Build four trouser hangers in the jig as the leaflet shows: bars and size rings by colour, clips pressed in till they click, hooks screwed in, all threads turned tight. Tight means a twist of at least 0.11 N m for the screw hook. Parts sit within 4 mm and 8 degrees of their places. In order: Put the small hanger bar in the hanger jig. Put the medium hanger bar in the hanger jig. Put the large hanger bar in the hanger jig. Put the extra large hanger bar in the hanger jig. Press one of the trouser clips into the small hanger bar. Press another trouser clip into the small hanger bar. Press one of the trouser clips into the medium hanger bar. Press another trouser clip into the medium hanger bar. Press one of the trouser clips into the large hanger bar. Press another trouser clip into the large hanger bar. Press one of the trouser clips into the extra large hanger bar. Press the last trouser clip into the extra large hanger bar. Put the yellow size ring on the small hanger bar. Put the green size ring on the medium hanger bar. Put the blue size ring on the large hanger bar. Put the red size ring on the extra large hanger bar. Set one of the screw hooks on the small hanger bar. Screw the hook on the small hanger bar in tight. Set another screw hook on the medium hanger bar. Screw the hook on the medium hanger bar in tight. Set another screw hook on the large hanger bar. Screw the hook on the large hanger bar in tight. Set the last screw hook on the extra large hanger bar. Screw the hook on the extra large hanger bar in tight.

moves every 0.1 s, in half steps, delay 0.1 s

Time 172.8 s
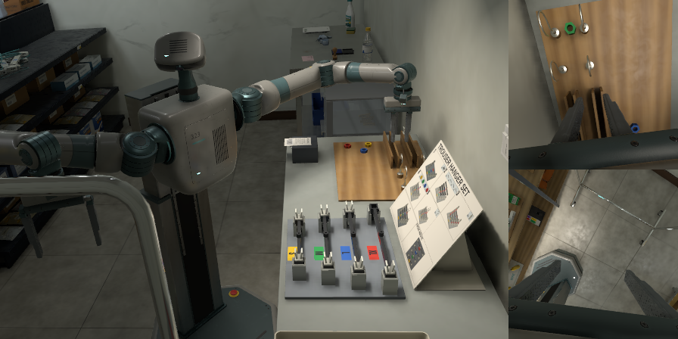C527 R373675497500600500403500474128e305622545 L628710693500600500401500510039e561653743

L549498629
L550498630
L550498630
L550500627
L547504622
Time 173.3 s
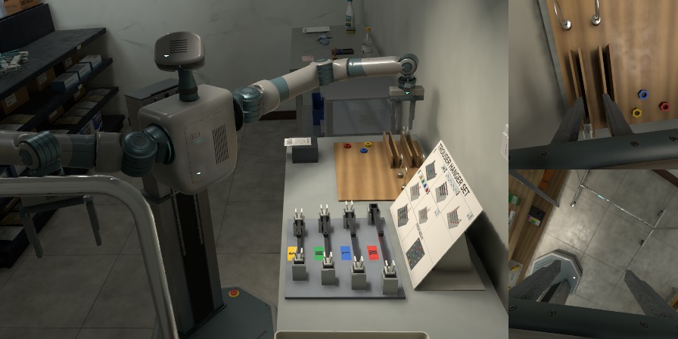C527 R373675497500600500403500474128e305622545 L639710721499600499401499510039e558653745

L544508614
L537510591
L528512568
L518514540
L508512521
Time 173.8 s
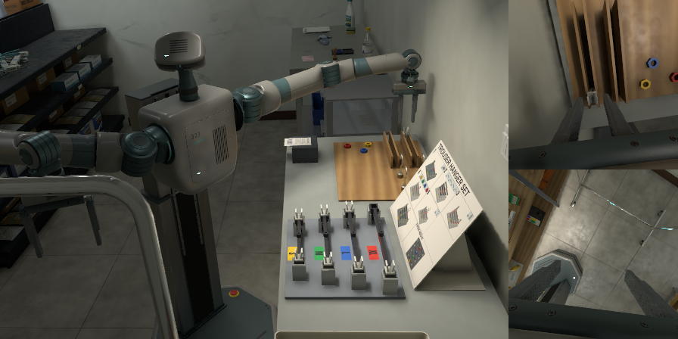C527 R373675497500600500403500474128e305622545 L648713742499600499401499510039e563654740

L502506510
hold
L499498501
hold
hold
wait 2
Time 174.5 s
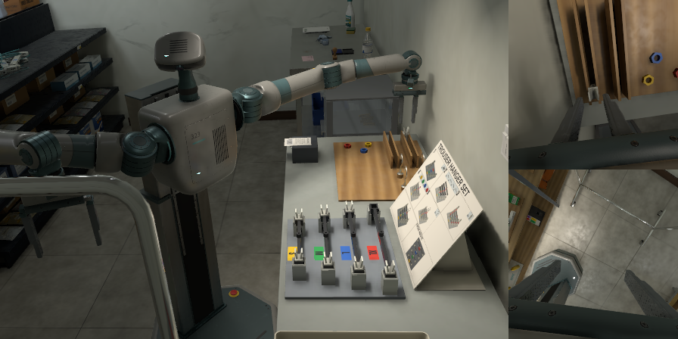C527 R373675497500600500403500474128e305622545 L649714744500600500401500510039e564654739

L496496496
hold
hold
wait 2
L497508500
L496522499
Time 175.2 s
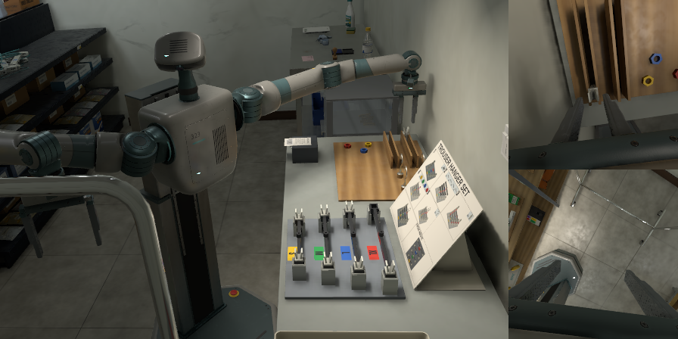C527 R373675497500600500403500474128e305622545 L648714744500600500401500510039e564654739

L496536499
L496544499
L499542501
L499536501
L497524500
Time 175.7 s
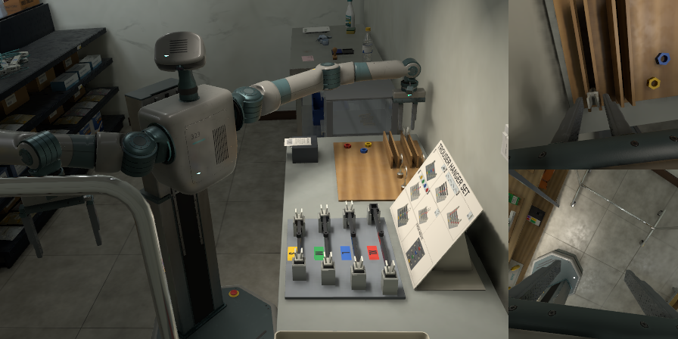C527 R373675497500600500403500474128e305622545 L648723744500600500401500510039e563655740

L497514500
L497506500
hold
hold
L497498500500500500460
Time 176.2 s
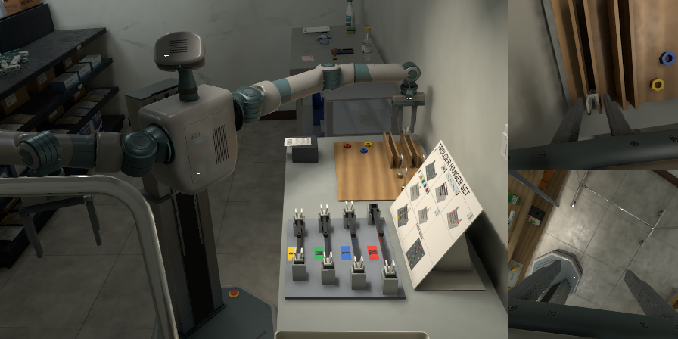C527 R373675497500600500403500474128e305622545 L648726744500600500401500510039e563656740

hold
hold
hold
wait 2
L497480500
L497460500
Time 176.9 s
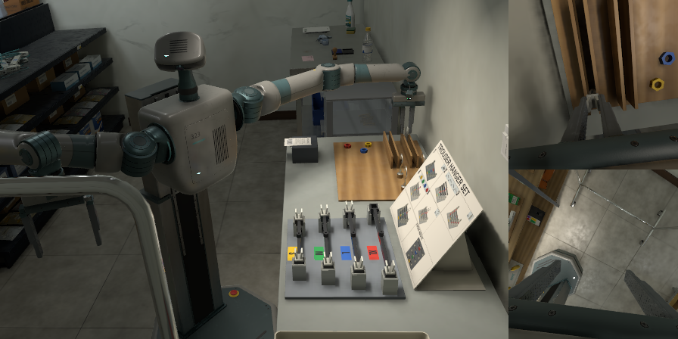C527 R373675497500600500403500474128e305622545 L648726744500600500401500510021e563656740

L497424500
L497396497
L491378484
L481380464
L468404434
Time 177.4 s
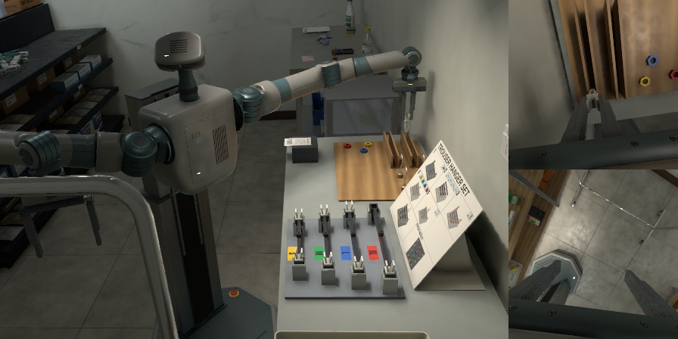C527 R373675497500600500403500474128e305622545 L648707742500600500401500510021e564653740

L455434406
L445464387
L439484376
L439496373
L437500372
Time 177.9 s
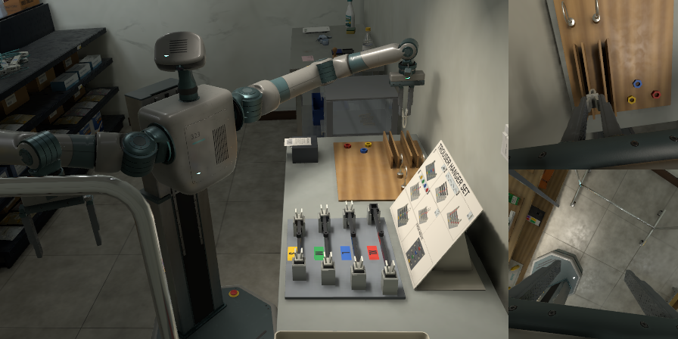C527 R373675497500600500403499474128e305622545 L638696721501600501401501510021e560651744

L437500372
L437500372
L438498371
L438500371
L440500372
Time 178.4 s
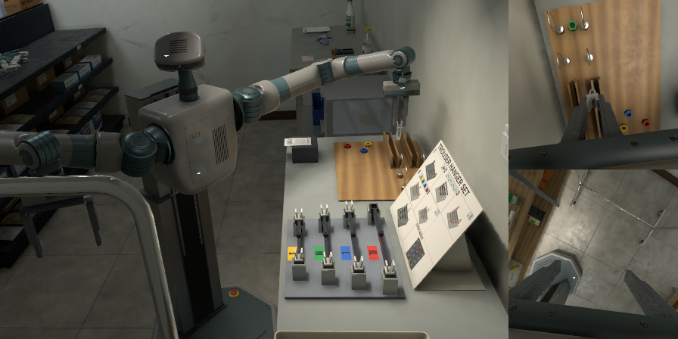C527 R373675497500600500403500474128e305622545 L625696693501600501401501510021e560652744

Re500500500 L440500372e532504461
L439500373499498501500
L439498373
L439500373
L439500373
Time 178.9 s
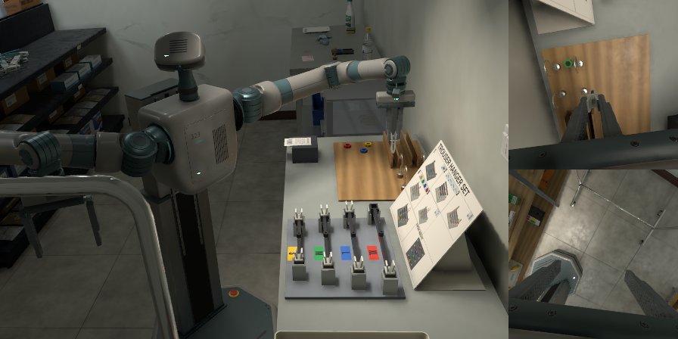C527 R373675497500600500403500474128e305622545 L613696666501600501400501509021e568653735

L440500375
L442498376
L442498376499500501500e547502411
L442498376e545500404
L440498375e543494397
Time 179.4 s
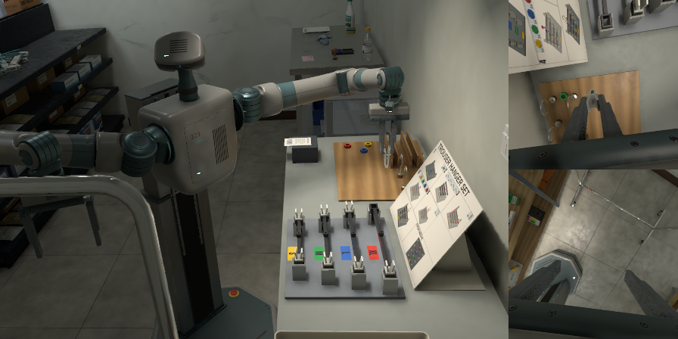C527 R373675497500600500403500474128e305622546 L600697638500600501400500509021e578655718

Re500502500 L440498375e538486397
L442502376e533486393
L444506379e529490386
L448520387e523504395
L453532402
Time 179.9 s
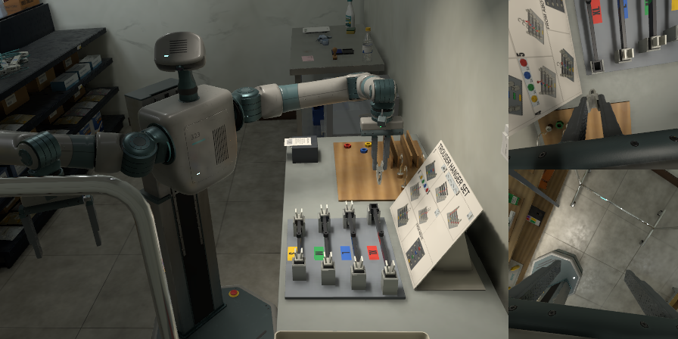C527 R373675497500600500403500474128e305622546 L588697611500600501400500509021e586653694

L465540431
L478542459
L489532482
L497522495
L500510500
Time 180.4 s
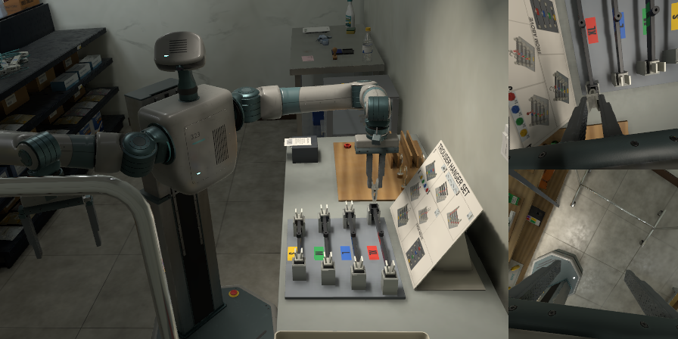C527 R373675497500600500403500474128e305622546 L582706598500600501400500509021e588656681

hold
hold
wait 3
L500500506
hold
hold
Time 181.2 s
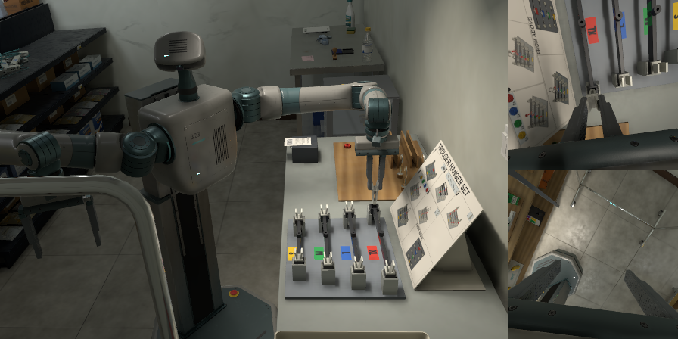C527 R373675497500600500403500474128e305622546 L582707598500600500400500509021e588657681

hold
hold
L500508503
L499516501
L499524501
L500526503
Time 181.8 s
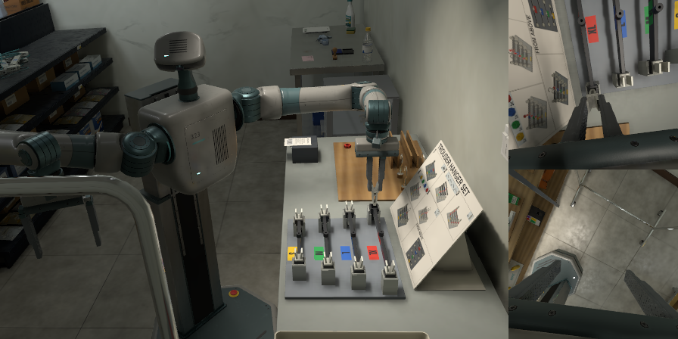C527 R373675497500600500403500474128e305622546 L582708598500600500400500509021e588658681

L500518503
hold
L499502501
hold
hold
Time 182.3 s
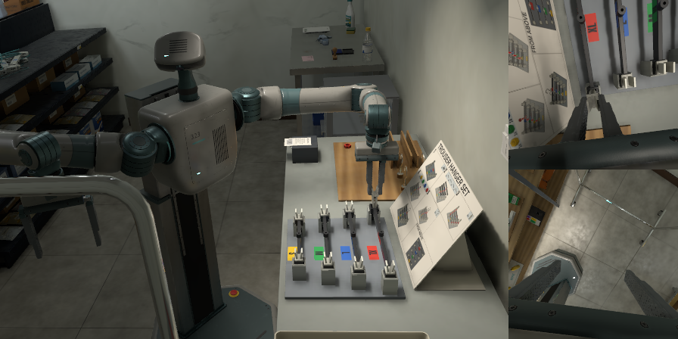C527 R373675497500600500403500474128e305622546 L582712598500600500400500509021e588659682

hold
L499506501
L499516501
L500532503
L500544503
L500546503
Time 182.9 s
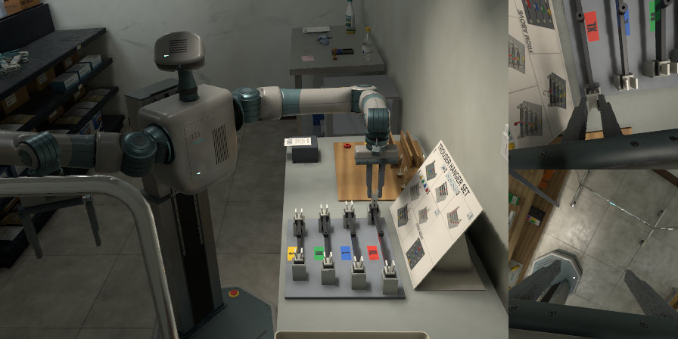C527 R373675497500600500403500474128e305622546 L582715598500600500400500509021e588661682

L499540501
L499532504
L499526504
L500524503
L499524501
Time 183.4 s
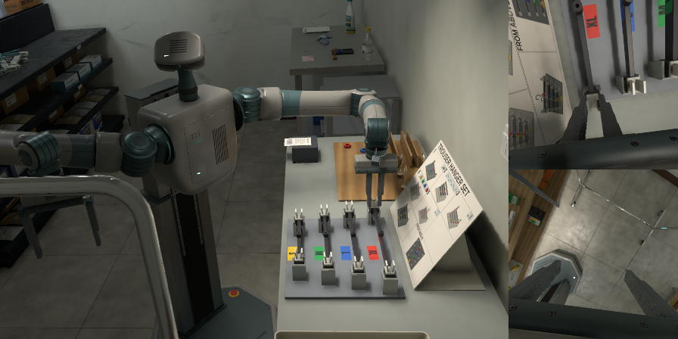C527 R373675497500600500403500474128e305622546 L582723598500600500400500509021e587665683

L499524501
hold
L500512503
L500502503
L500494503
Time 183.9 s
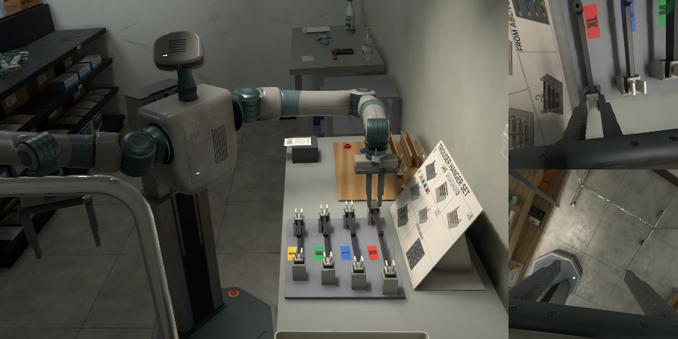C527 R372675497500600500403500474128e305622545 L582723598500600500400500509021e587665682

L500488503e501488501
L499486501
L499488501499498499500
L499492501
hold
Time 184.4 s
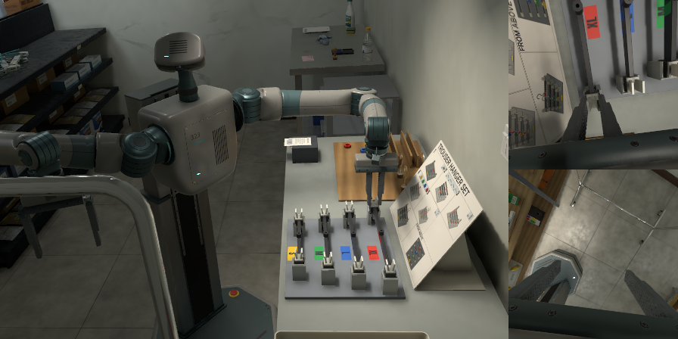C527 R373675497500600500403500474128e305622546 L582721598500600500400500509021e588664682

hold
L500504503
L500508503
L500510503
L499506501500500500518
hold
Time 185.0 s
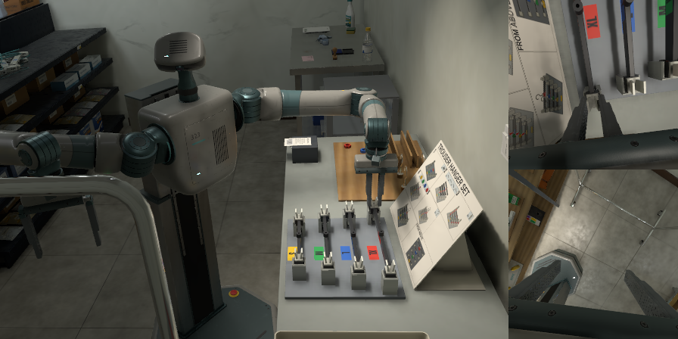C527 R373675497500600500403500474128e305622546 L582723598500600500400500509026e588664683

hold
L500500503
L500498503
L500484503
L500464506
L501440523
L507428546
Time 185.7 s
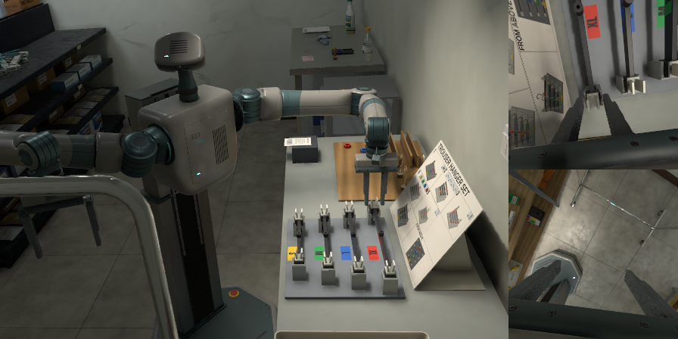C527 R373675497500600500403500474128e305622546 L583721599500600500400500509039e588663683

L512440583
L518460612500502500500
L521482631500504500500
L524492636500506500505
L522498635
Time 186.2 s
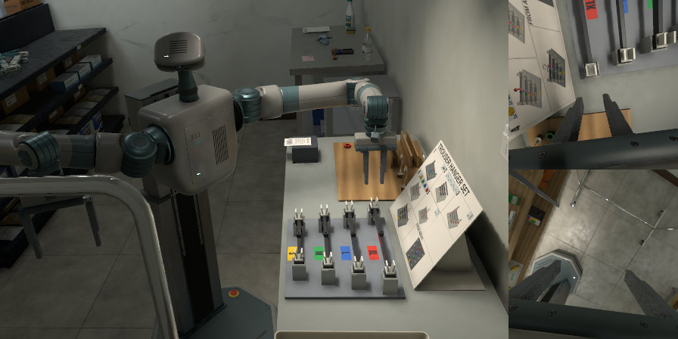C527 R373675497500600500403500474128e305622546 L585710616501600500400501510039e585658700

L522500635501504501500
L521500636501504501500
L522500637501506501500
L521498636
L522498635500506500500
